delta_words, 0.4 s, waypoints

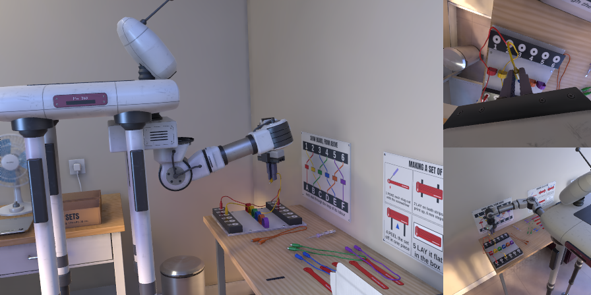R 198 431 1861, 6 100 6, 71 0 -71, 11. Base. Camera 608, -1 16 99, 100 5 0

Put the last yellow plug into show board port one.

R right 8 down 18 away 87 tipaway 18 cw 15 tipright 25 close 11 B500500500
